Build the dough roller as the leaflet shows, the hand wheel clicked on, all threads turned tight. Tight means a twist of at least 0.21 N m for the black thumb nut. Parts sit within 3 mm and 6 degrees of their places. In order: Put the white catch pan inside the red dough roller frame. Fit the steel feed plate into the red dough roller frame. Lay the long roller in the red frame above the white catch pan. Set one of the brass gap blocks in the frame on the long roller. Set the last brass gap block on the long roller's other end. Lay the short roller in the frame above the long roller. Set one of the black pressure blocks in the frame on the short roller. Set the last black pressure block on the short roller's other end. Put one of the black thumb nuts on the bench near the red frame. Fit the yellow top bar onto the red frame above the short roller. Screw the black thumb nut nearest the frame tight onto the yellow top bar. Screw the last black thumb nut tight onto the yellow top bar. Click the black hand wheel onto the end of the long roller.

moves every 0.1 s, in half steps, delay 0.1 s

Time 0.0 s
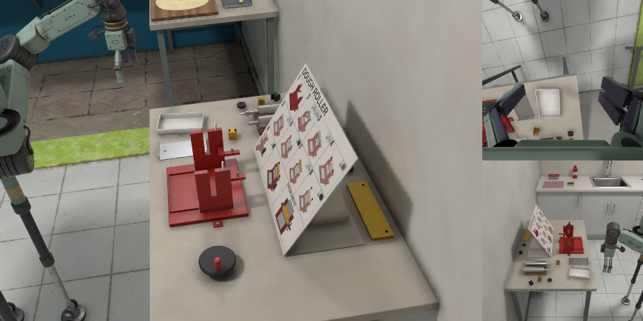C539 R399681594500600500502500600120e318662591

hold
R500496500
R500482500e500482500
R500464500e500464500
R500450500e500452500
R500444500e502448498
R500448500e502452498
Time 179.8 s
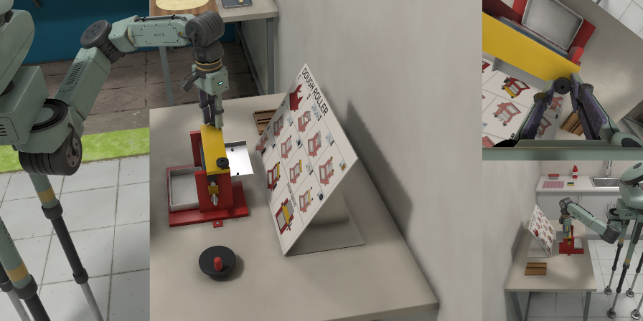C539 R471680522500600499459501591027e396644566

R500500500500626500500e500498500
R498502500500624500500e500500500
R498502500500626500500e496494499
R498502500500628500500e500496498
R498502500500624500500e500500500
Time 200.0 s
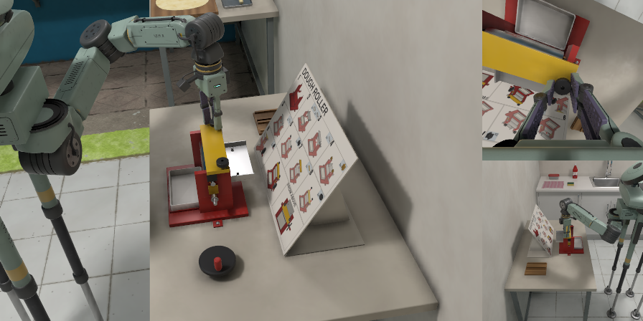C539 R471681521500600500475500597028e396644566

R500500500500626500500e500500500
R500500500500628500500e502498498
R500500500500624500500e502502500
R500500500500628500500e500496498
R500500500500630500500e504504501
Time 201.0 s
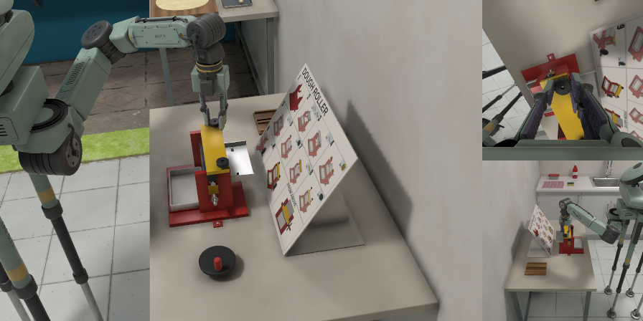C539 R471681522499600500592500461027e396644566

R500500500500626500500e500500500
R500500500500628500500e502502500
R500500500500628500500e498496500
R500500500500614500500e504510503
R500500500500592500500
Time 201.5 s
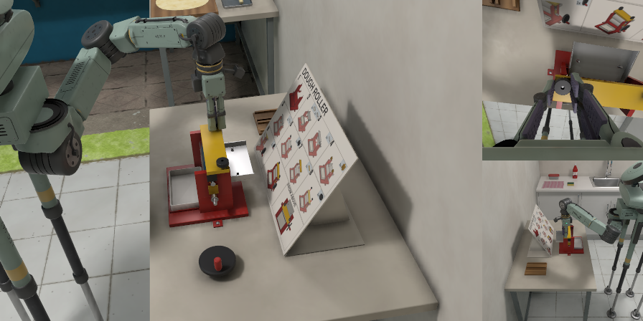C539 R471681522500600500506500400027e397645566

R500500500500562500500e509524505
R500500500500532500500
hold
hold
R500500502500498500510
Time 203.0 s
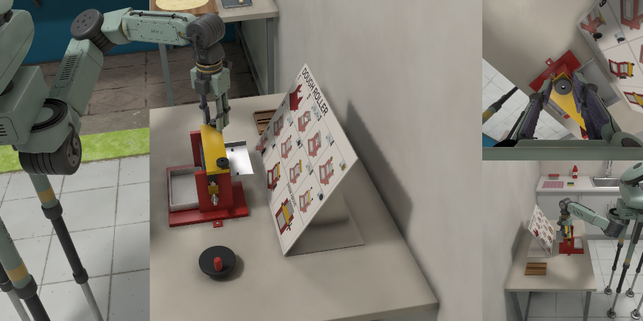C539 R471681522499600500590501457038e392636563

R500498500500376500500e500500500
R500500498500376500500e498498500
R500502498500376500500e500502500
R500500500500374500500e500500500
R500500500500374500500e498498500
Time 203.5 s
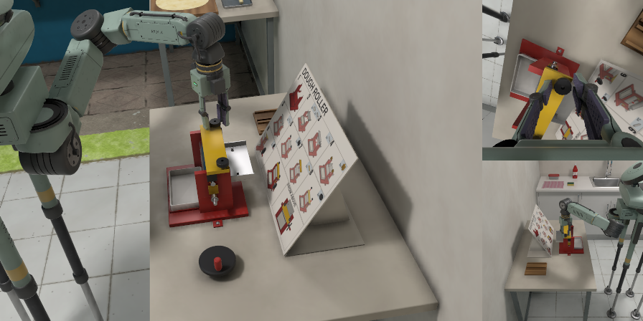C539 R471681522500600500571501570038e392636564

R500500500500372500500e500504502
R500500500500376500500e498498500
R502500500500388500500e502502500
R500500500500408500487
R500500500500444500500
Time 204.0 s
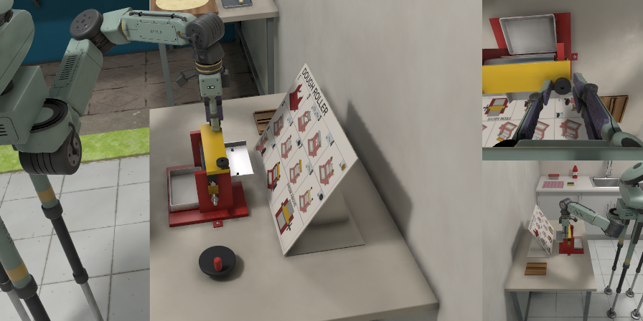C539 R471681522500600500475500597037e392636563

hold
hold
R500500500500508500500
R500500500500550500500
R500500500500596500497e520548517
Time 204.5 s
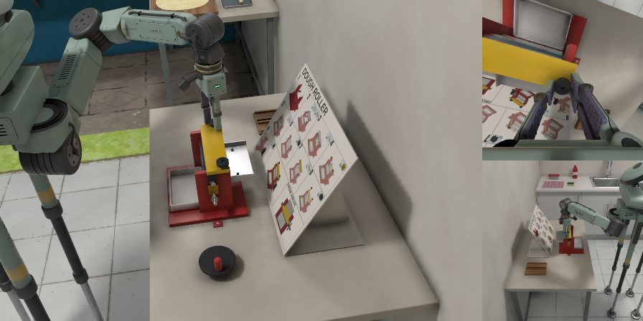C539 R471681522500600500460500592027e391635563

R500500500500622500500e526554516
R500500500500628500500e521542511
R500500500500626500500e507518505
R500500500500624500500e500500500
R500500500500624500500e502502500
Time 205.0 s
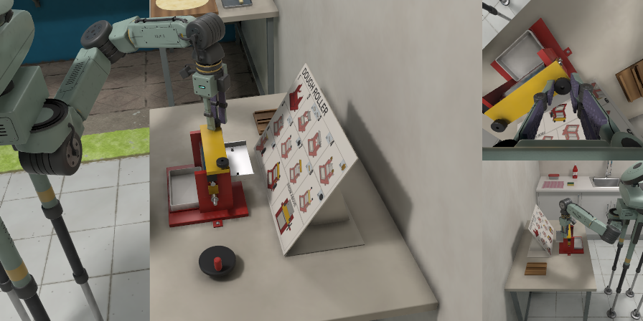C539 R471681522500600500563500577027e396644566

R500500502500626500500e500500500
R500500502500628500500e502504500
R500500502500626500500e500496498
R500500502500628500500e500496498
R500500502500624500500e500498500
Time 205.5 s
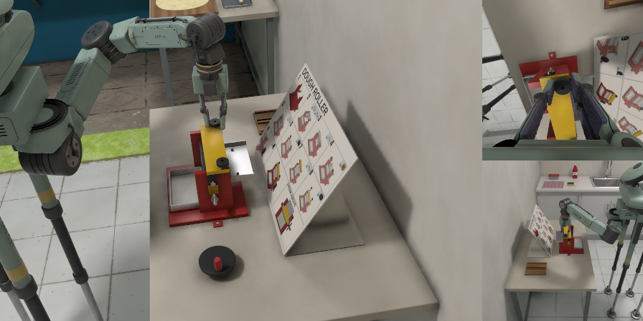C539 R471681522500600500598500478027e396644566

R500500502500610500500e500500500
R500500502500590500500e496492497
R500500502500554500500
R500500502502520500500
R500500502502504500500
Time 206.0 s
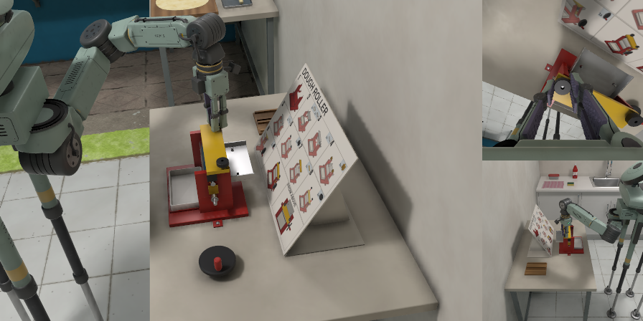C539 R471681522500600500556500417027e396644566

hold
R500500502500500500490
hold
hold
hold
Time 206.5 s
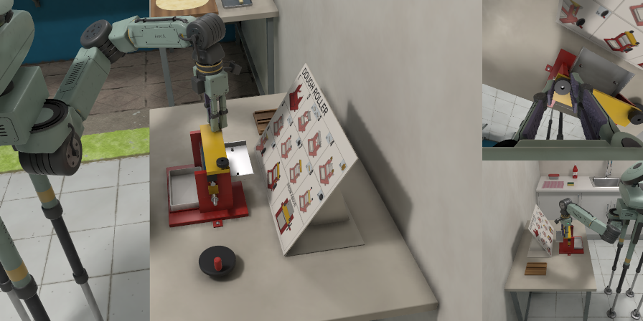C539 R471681522500600500555500417027e396644566

hold
hold
R500500502500510500500
R500500502500524500500e502506502
R500500502500532500500
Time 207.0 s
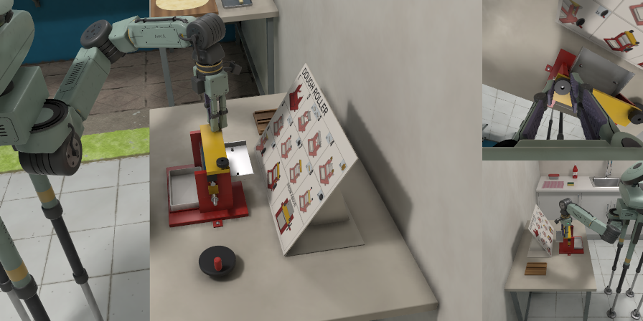C539 R471681522500600500551500414027e396645566

R500500502500530500500e496494499
R500500502502518500500
R500500502502508500500
hold
hold
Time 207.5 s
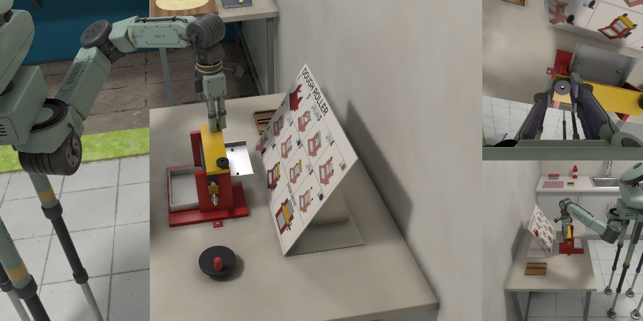C539 R471681522500600500536500407027e396644566

R500500502502512500500
R500500502502522500500
R500500502500518500500
hold
hold
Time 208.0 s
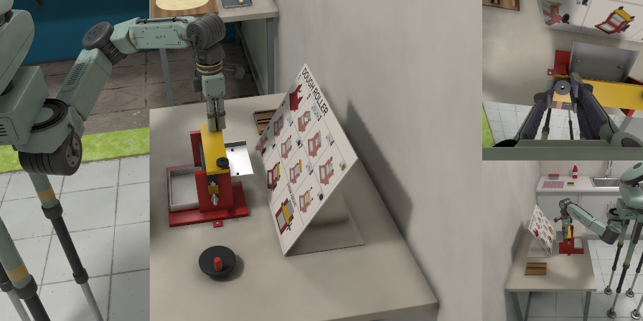C539 R471681522500600500527500404027e397646566

R500500502502502500511
hold
hold
hold
hold
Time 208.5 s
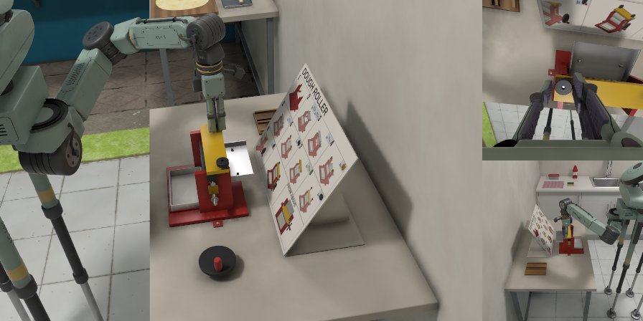C539 R471681522500600501526501403038e397646566

hold
R500482500e497484495
R500464500
R500454500
R500460498
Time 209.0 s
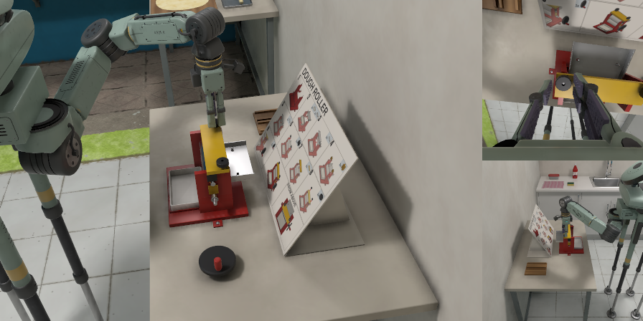C539 R471675522500600501526501403038e397642565

R500476500
R500490500
hold
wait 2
B499498500
B498495499
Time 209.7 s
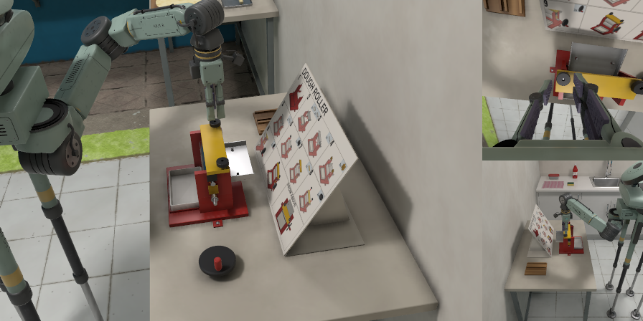C539 R471672522500600501526501403038e397641564

B497491499
B496487498
B494483498
B492479498
B491476498
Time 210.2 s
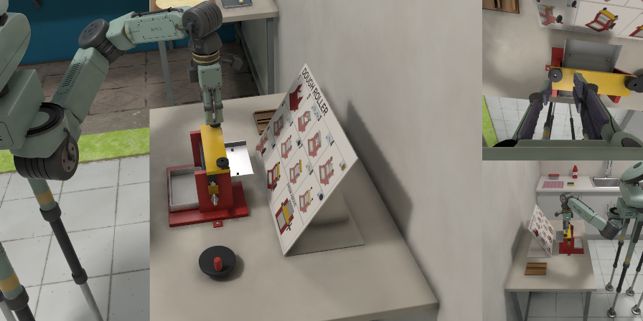C539 R469672515500600501525501403038e396641557

B490472497
R500500498 B489469496
B488467496
B487464496
B486461496
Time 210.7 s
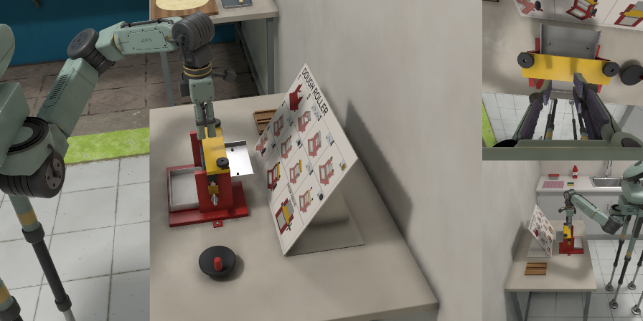C539 R465672498500600501524501403038e392641539

B486459495
B485457495
B484455495
B484455495
B483454494
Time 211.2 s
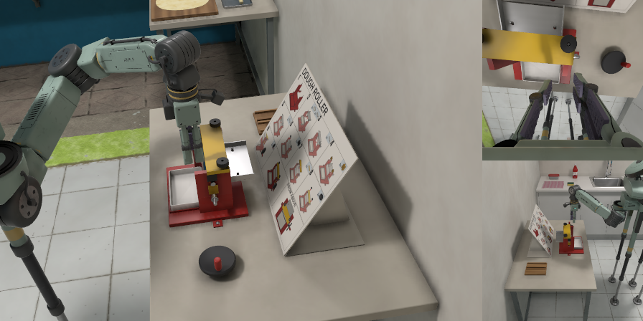C539 R459672473500600501523501403038e386641516

B483453494
B483452494
B483453495
B483453495
B483454495
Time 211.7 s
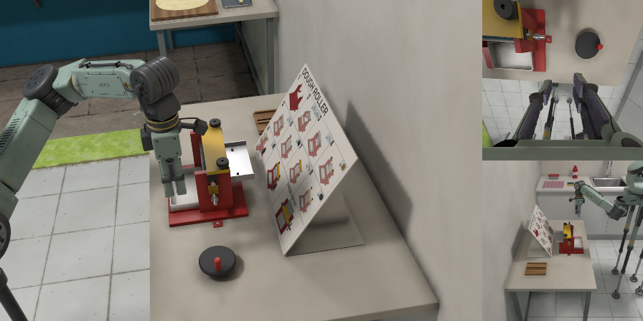C539 R451672446500600501521501402038e380641490

B484455495
B484456495
B485457495
B485459495
B486462495
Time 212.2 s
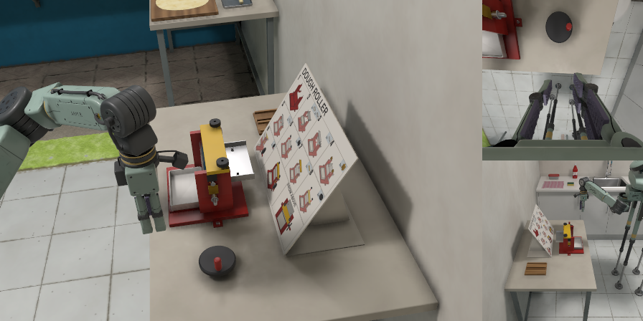C539 R444672420500600501519501402038e373641466

B487464496
B489467496
B490470497
B491473497
B491477498
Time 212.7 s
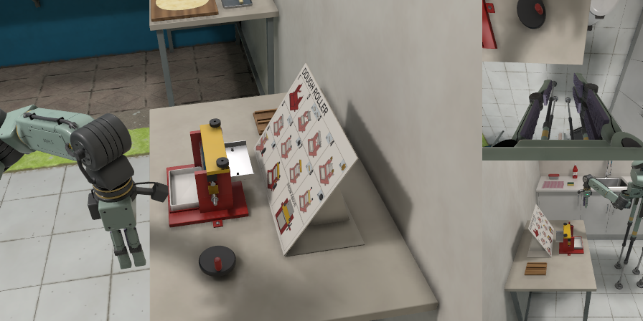C539 R438672401500600501517501402038e368641448

B493481498
B494484498
B496487498
B497491499
hold
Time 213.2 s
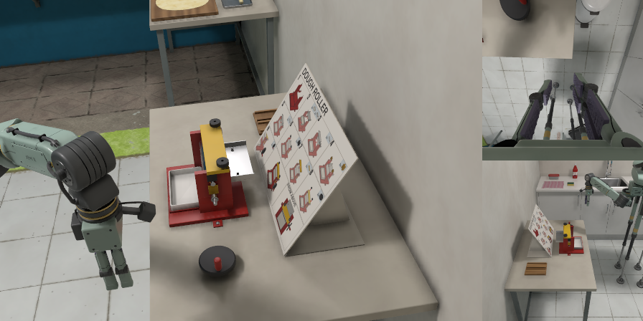C539 R435672392500600501517501401038e366641441

hold
hold
hold
hold
R510492512498488500500
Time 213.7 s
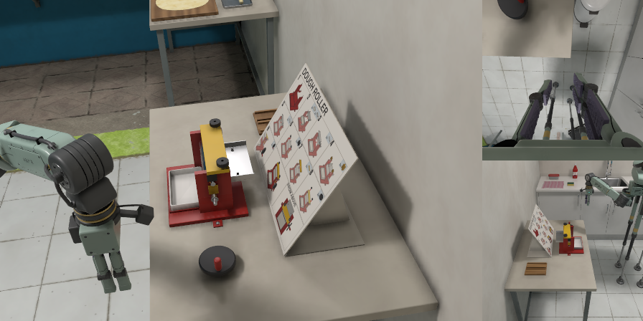C539 R435672391500600501517501401038e365641440

R522488526494474499540
R541504547490452500540e498502502
R557532563488436502540e497512506
R569550577485424504540e507520505
R569554577485422504540e511526506
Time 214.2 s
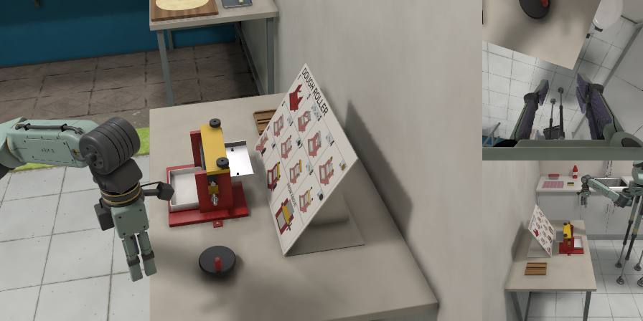C539 R446676403500600492557493418058e366643441

R569552577485422506540e518528503
R569552577485422508535e524530500
R571554578484420510500e535530495
R571556578484422512500e542530490
R569556575484424514500e553530484
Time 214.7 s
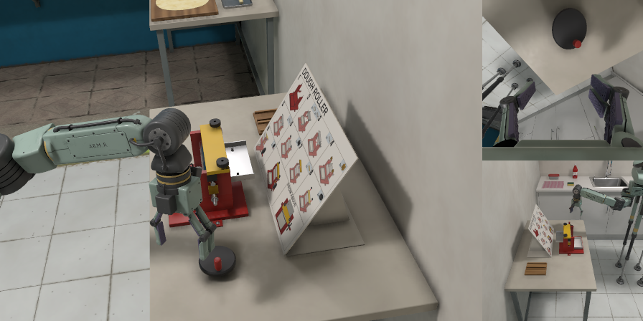C539 R463690423501597478596493475102e374650440

R562556568486432514500e549534481
R545552547490452511500e537532485
R524546526495474505500e517526495
R511528510500488502500e504512499
hold
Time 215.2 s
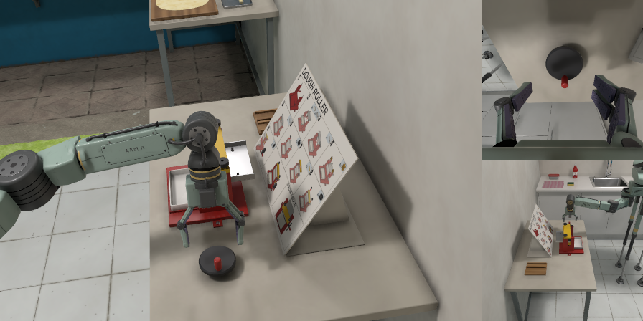C539 R473702434503595470599501512102e383657437

hold
hold
R502516500500498498500
R502534502500496500500
R502548502500496500500
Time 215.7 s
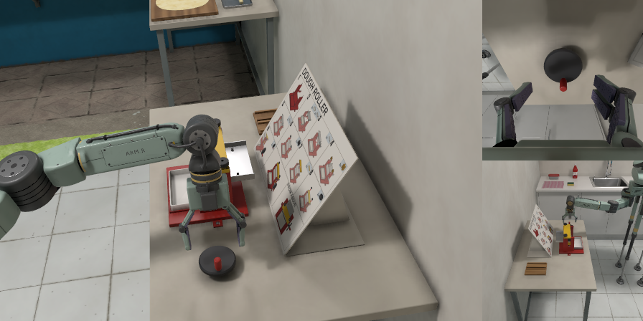C539 R473705434504596471599500514102e382658437

R502550500
R500548500
R500544500e499518504
R500534500e495510503
R500520500
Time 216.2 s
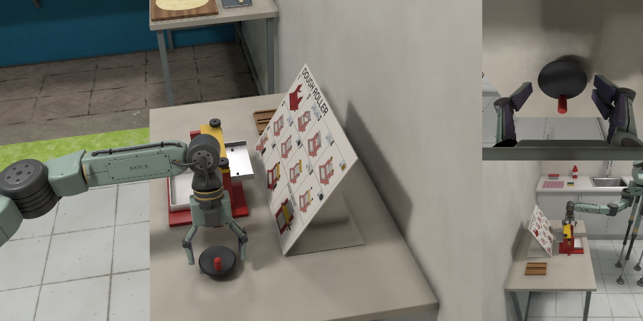C539 R473716434504596471599500514102e381664439

R500508502
hold
hold
R500500500500500500471
hold
hold
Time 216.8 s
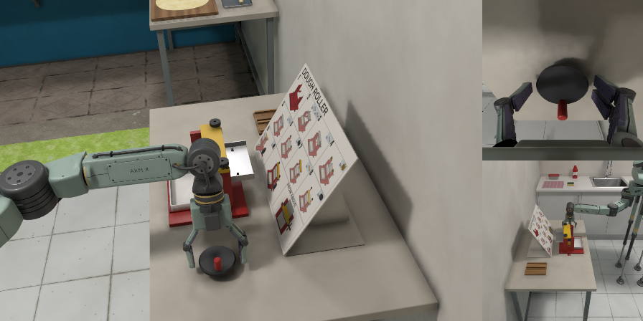C539 R473717434504596471599500514101e381664439

hold
hold
hold
hold
hold
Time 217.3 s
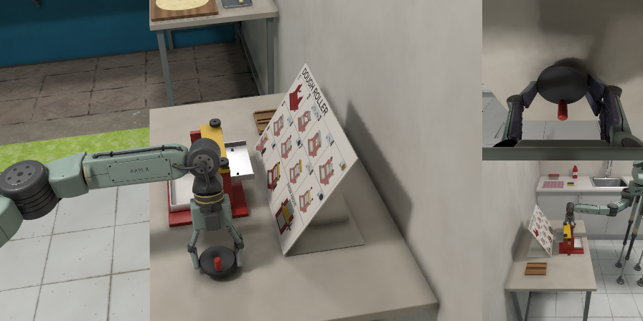C539 R473717434504596471599500514082e381664439

hold
hold
R500480500502500500500
R500458502510500502500
R501440508532500505500
R503436517555500509500e512418474
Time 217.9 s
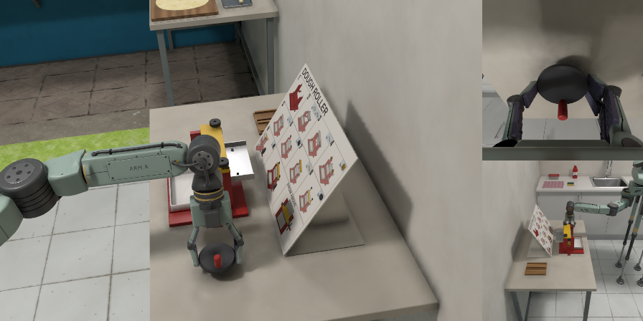C539 R473712435504597476599500514082e382659438

R503448523571500511500e518410464
R505460523577500512500e525420457
R502470525577500512500e531440456
R504474525575500512500e536454453
R502478527577500512500e540462450
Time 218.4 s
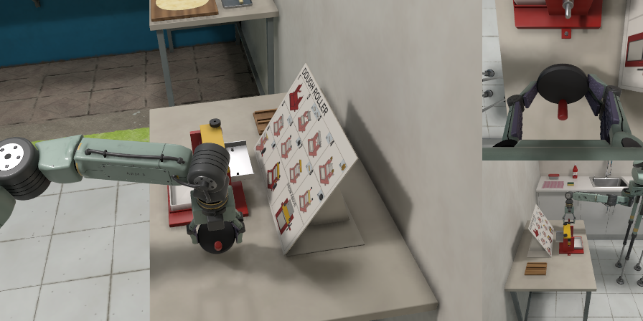C539 R474701440494593537599500515082e389641427

R502484527577500512500e542476450
R502492529577500510500e548492451
R501506533575500510500e551512455
R498530540565500510500e547534469
R495552548553500508500e541552482
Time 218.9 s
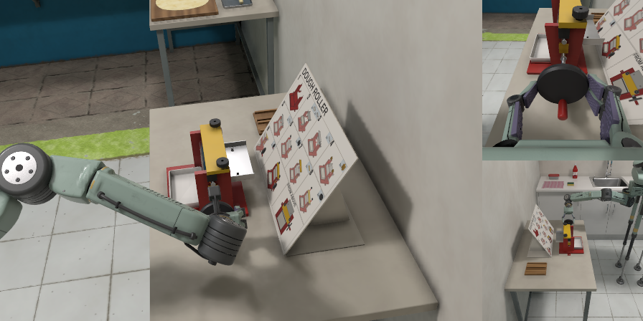C539 R474699448487549586599500515082e400641416

R494548552536500505500e521544497
R495526546516502502500e505524507
R493508529
R496502514500500500500
hold
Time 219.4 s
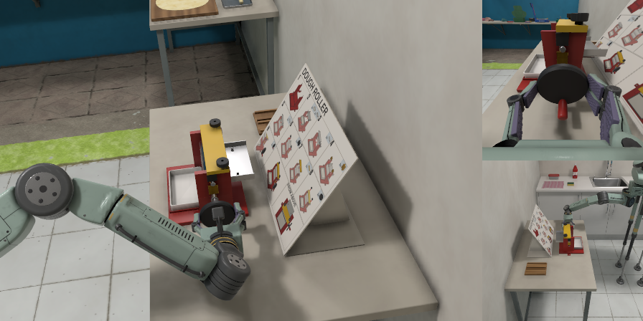C539 R473706458486529595599500515082e403647417

hold
hold
R499500504
R501500508
R500500512
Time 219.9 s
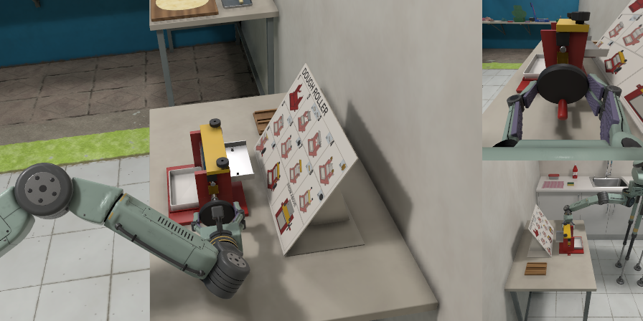C539 R473707459486529595599500515082e403647417

R498500512
R498500512
R498500512
R498500512e494510511
R498500512e491516517
